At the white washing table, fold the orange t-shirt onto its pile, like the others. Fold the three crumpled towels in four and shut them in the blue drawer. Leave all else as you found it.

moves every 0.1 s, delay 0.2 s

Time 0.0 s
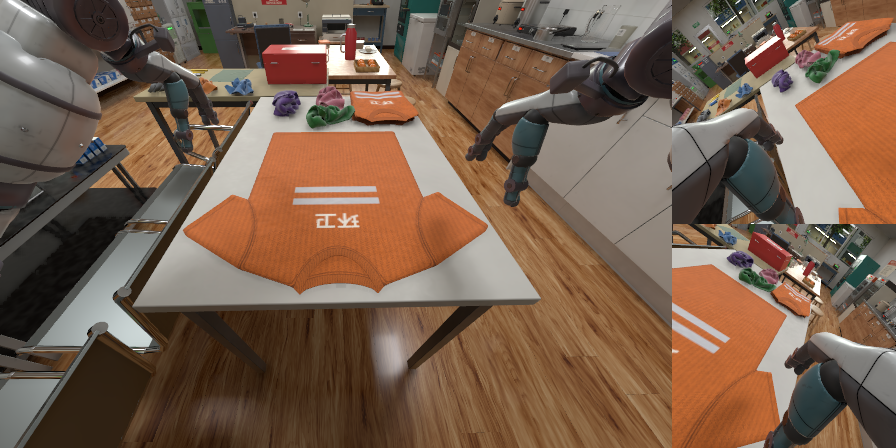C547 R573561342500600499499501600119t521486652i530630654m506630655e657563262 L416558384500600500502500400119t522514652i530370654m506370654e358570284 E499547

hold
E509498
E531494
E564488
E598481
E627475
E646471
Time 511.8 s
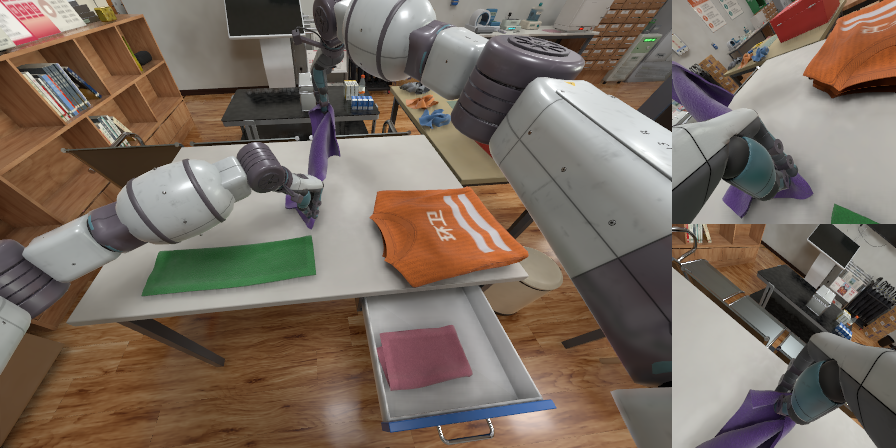C549 R488577449504599486473514595000t522548654i529567654m506565654e560529339 L478626375500600500442500418000t519448652i535441654m506440653e369580288 E494549

R500495502 L498500497
R499496501
R499496501 L499501498
R500501500 L501501500
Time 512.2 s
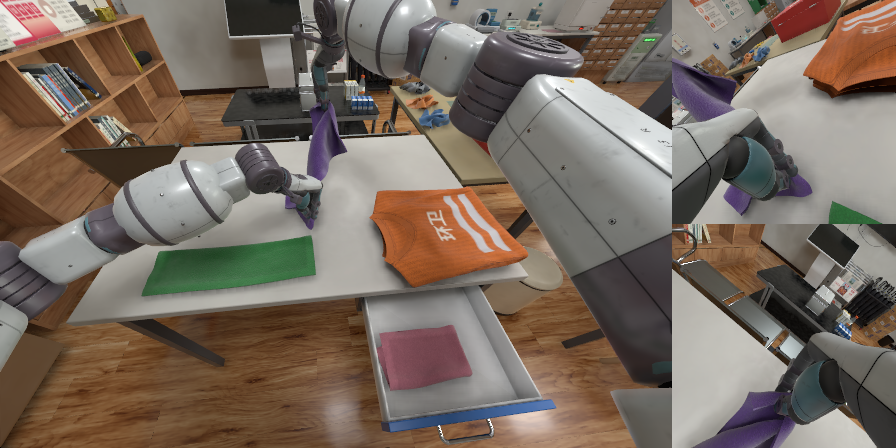C549 R488575450504599486474515595000t522548654i529567654m506565654e559528339 L478626374500600500443500418000t518448652i535441654m506440653e368580288 E494549

hold
hold
L499501500
hold
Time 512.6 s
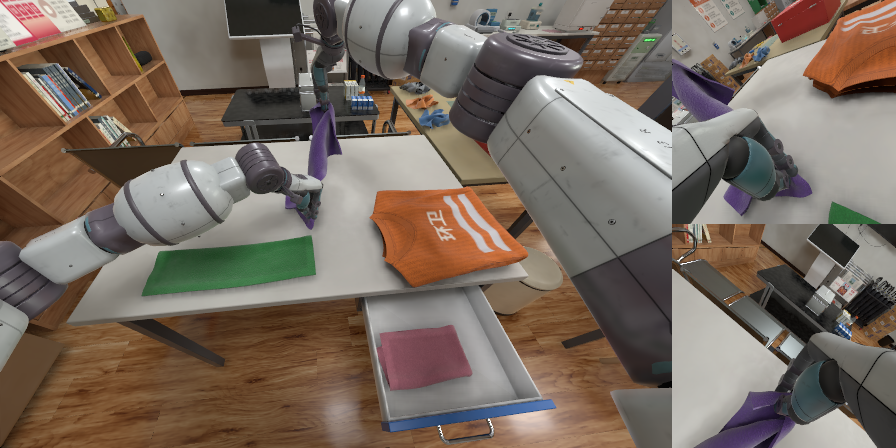C549 R488576450504599486474515595000t522548654i529567654m506565654e559528339 L478626374500600500443500418000t518448652i535441654m506440653e368580288 E494549

hold
hold
hold
hold
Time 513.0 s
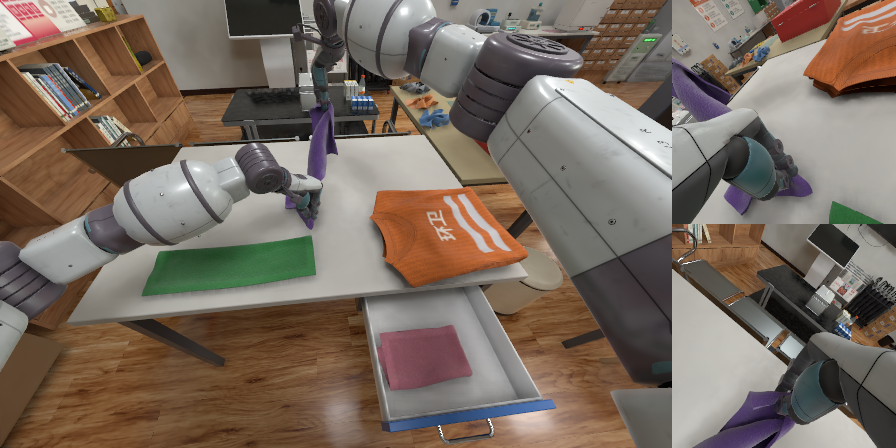C549 R488576450504599486474515595000t522548654i529567654m506565654e559528339 L478626374500600500443500418000t518448652i535441654m506440653e368580288 E494549

hold
hold
hold
hold
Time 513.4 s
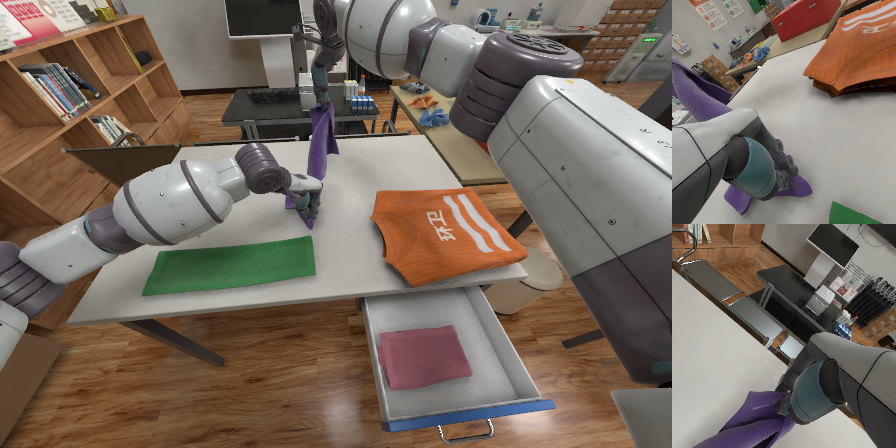C549 R488576450504599486474515595000t522548654i529567654m506565654e559528339 L478626374500600500443500418000t518448652i535441654m506440653e368580288 E494549

hold
hold
hold
hold
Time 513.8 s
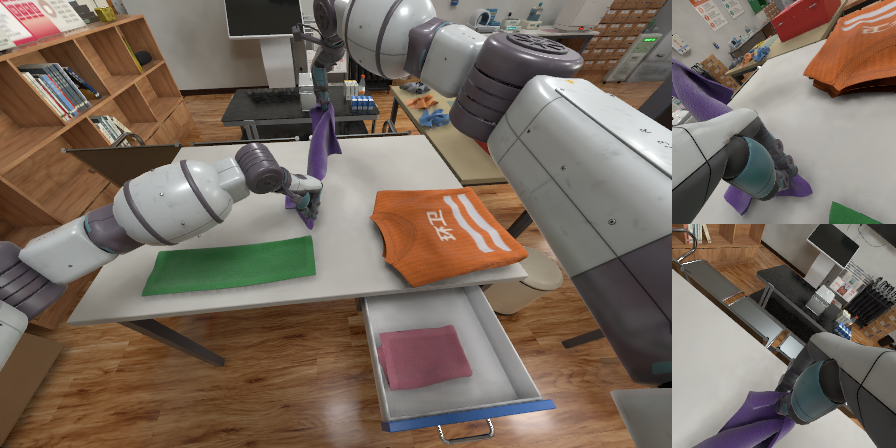C549 R488576450504599486474515595000t522548654i529567654m506565654e559528339 L478626374500600500443500418000t518448652i535441654m506440653e368580288 E494549

hold
hold
hold
hold
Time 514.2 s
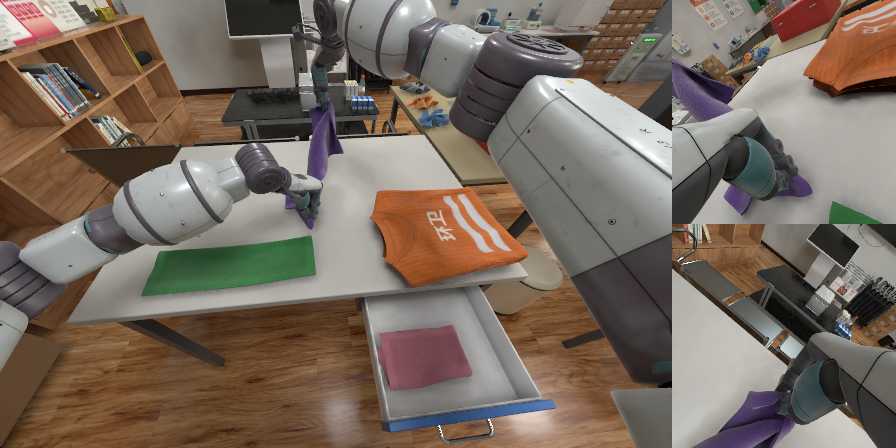C549 R488576450504599486474515595000t522548654i529567654m506565654e559528339 L478626374500600500443500418000t518448652i535441654m506440653e368580288 E494549

hold
hold
hold
hold
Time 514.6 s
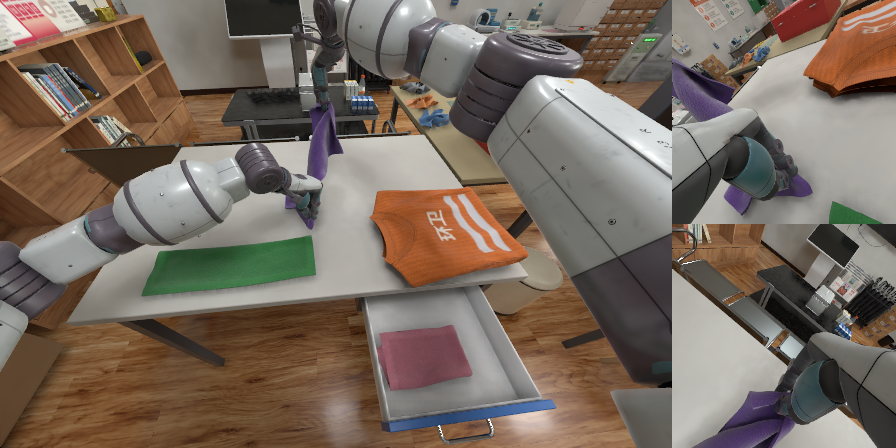C549 R488576450504599486474515595000t522548654i529567654m506565654e559528339 L478626374500600500443500418000t518448652i535441654m506440653e368580288 E494549

hold
R500499499 L500501500
R499500498501500500500 L500502501
R499501497502500500500 L501502502500499500500
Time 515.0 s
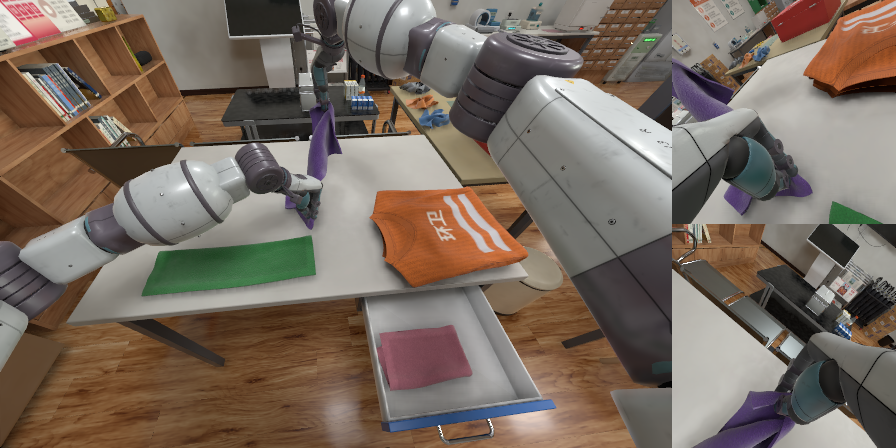C549 R488576450504599486474515595000t522548654i529567654m506565654e559528339 L478626374500600500443500418000t518448652i535441654m506440653e368580288 E494549

R500502497502500501500 L501502503
R501503496502499501500 L501502504
R500503496 L500502504
R499503497501500500500 L500502503
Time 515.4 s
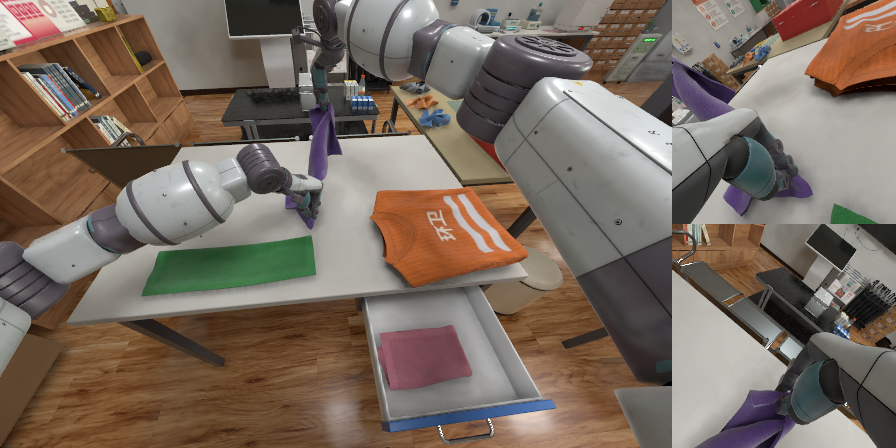C549 R488576449503599488474512596000t522548654i529567654m506565654e562529339 L478627375500600500444500417000t519448652i535441654m506440653e369580288 E494549

R499502498501500500500 L500501502
hold
hold
hold
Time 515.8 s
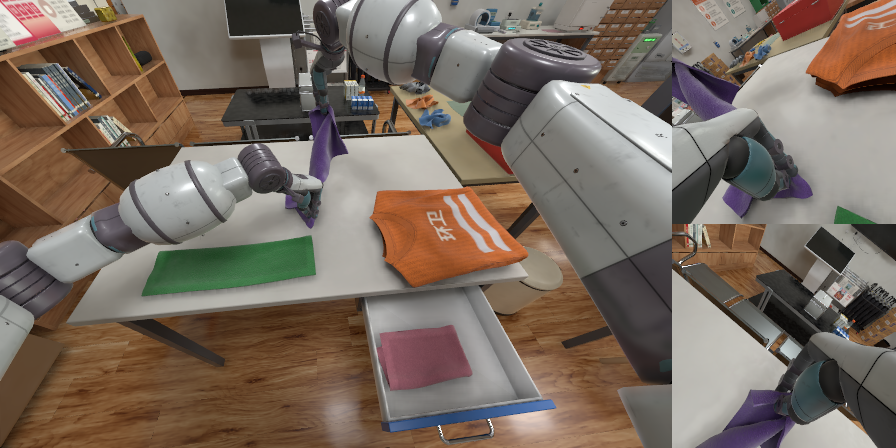C549 R487577447503599490473510596000t522548654i529567654m505565654e565530339 L478628376500600500444500417000t519448652i535441654m506440653e370580288 E494549

hold
hold
hold
Lt505483493i494509496m500501498
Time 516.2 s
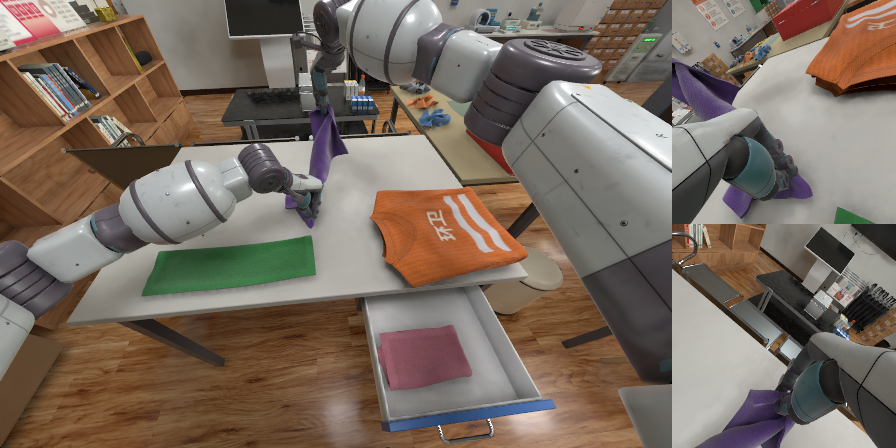C549 R487577447503599490473510596000t522548654i529567654m506565654e565530339 L478627376500600500444500417000t519448652i535441654m506440653e369580288 E494549

Lt503505499i496493500m500485501
Lt503525502i498473502m499473502
Lt505527503i500470501m499470502
Lt505532501i497473498m501476500
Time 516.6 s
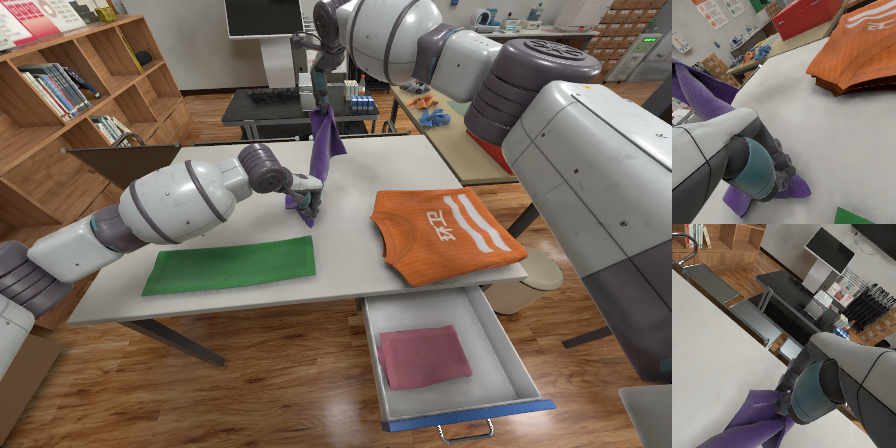C549 R487577447503599490473511596000t522548654i529567654m505565654e565530339 L478627376500600500444500417000t516449651i531436655m506433653e369580288 E494549

Lt501515499i498485498m501488499
Lt500505499i499494499m501496500
hold
Li500500501m500501501
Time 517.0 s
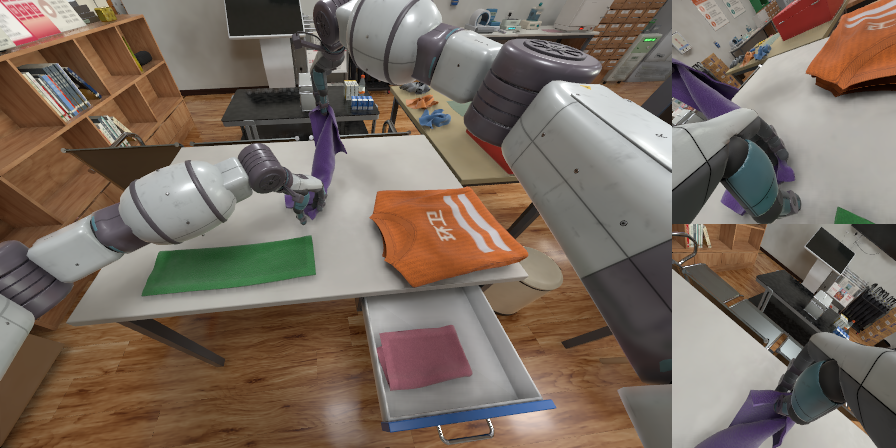C549 R487577447503599490473511596000t522548654i529567654m505565654e565530339 L478627376500600500444500417055t522480653i530406654m506404654e369580288 E494549

Lm500502500
hold
hold
Li500501500
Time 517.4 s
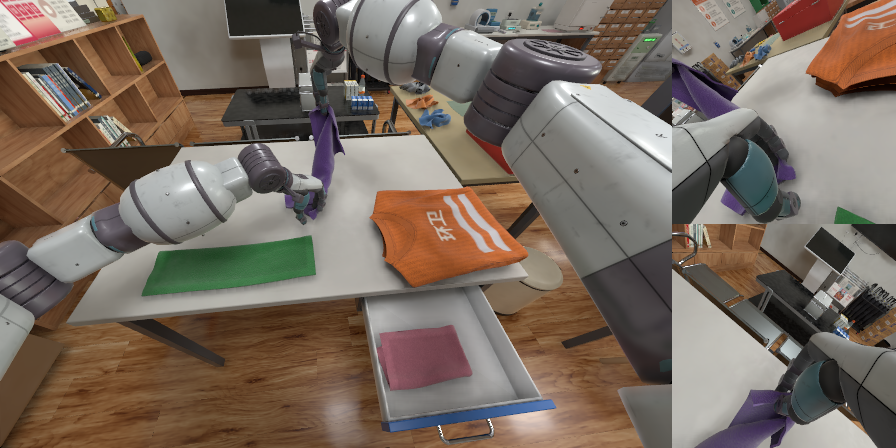C549 R487577447503599490473510596000t522548654i529567654m505565654e565530339 L478627376500600500444500417053t522479653i530405655m506405655e369580288 E494549

hold
hold
hold
hold
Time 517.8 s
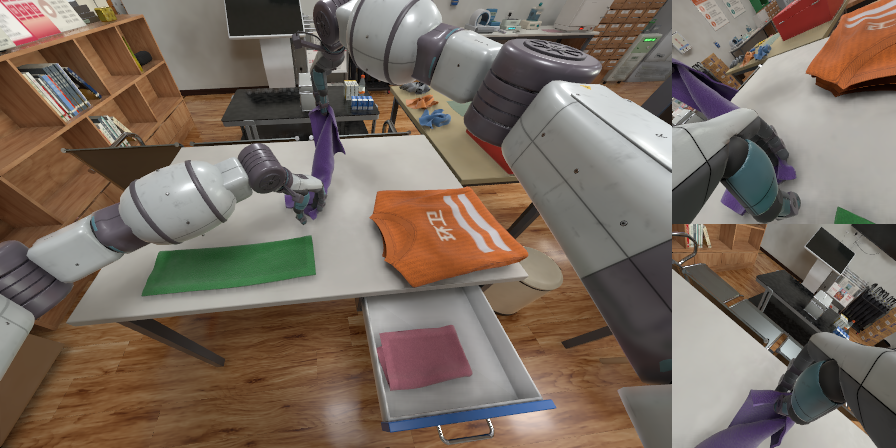C549 R487577447503599490473510596000t522548654i529567654m505565654e565530339 L478627376500600500444500417052t522479653i530406655m506406654e369580288 E494549

hold
hold
hold
L499496498
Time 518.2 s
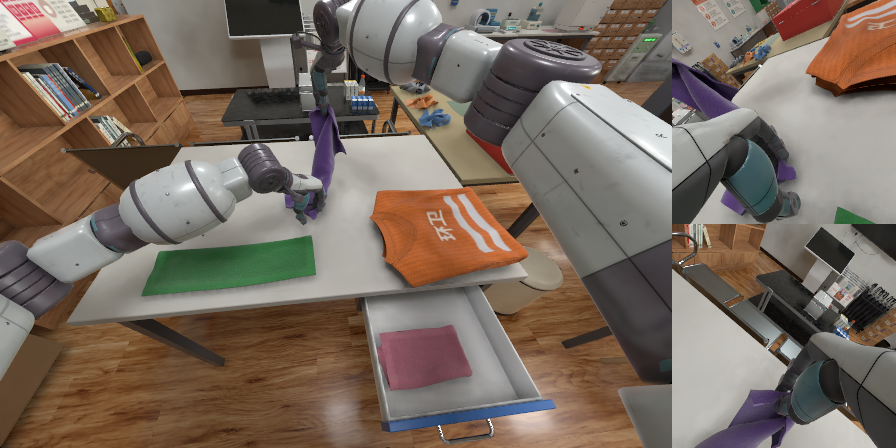C549 R487577447503599490473510596000t522548654i529567654m505565654e565530339 L478627376500600500444500417052t522479653i530406655m506406654e369580288 E494549

L497491495500502500500
R500499499501500501500 L494484491500503500500
R501498498 L492479488500504500500
R501498498 L489476488500505500500m500499500
R500498498501500500500 L486476491499506500500
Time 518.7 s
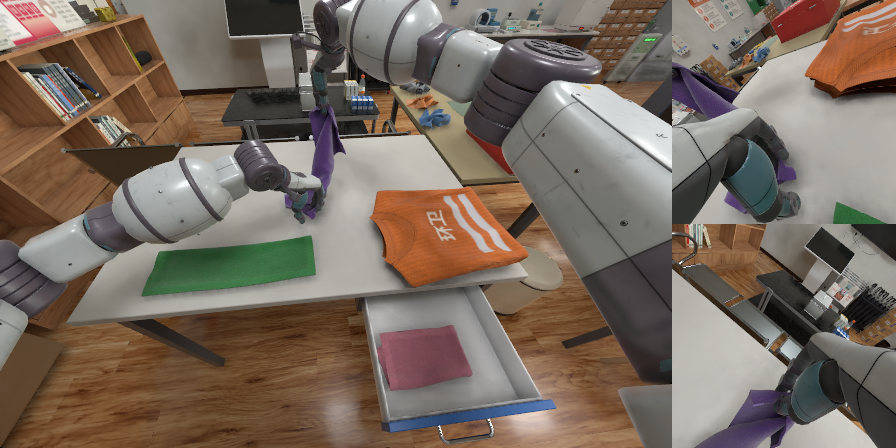C549 R487577447503600490473510596000t522548654i529567654m505565654e566530339 L477624374500600500442500419052t522479653i530406655m506406654e368579287 E494549

R500497498502500501500 L481477495499508500500
R501496497503499501500 L478478499499510500500
R501495497503498501500 L474479500500511500500e484482490
R500494497502497501500 L472480501500511499500e485483489
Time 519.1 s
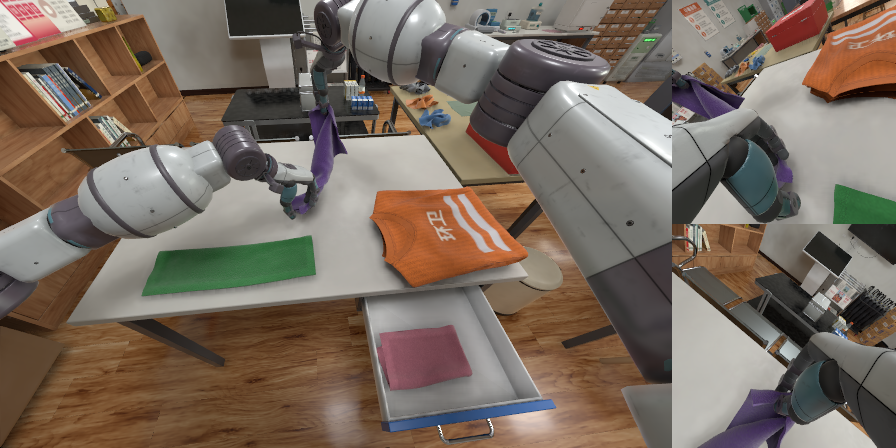C549 R487576447502600492473508596000t522548654i529567654m505565654e568530339 L471615371500600500435500424053t522479653i530406655m506405654e362574284 E494549

R500492496502498501500 L469481502499511499500
R500490496502498501500 L467484503499511500500
R500491495502498501500 L466486504499510500500
R500491495502498501500 L467488505500510500500
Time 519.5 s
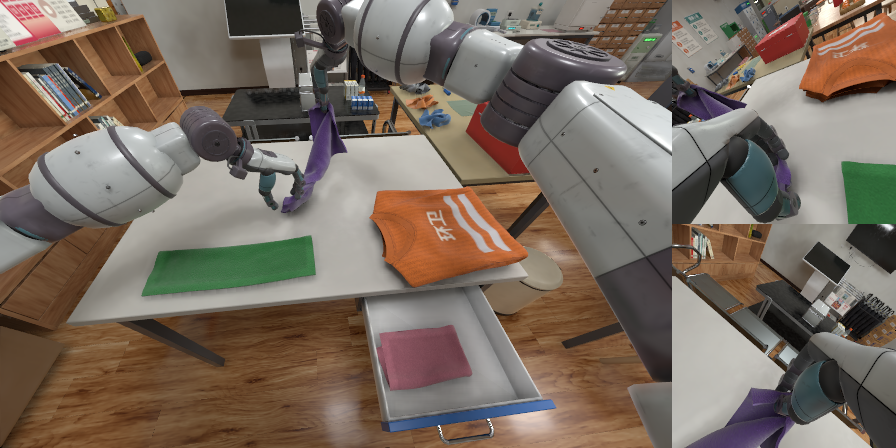C549 R488574446501600496470504595000t522548654i529567654m505565654e572530338 L460606371500600500424501435053t522479653i530406655m506405654e356567280 E494549

R499490495503497501500 L468490506500510500500
R500489495503496501500 L469493506500511500500
R500488495503496501500 L469495507499511500500e496494497
R500487494503495501500 L469496508499511500500
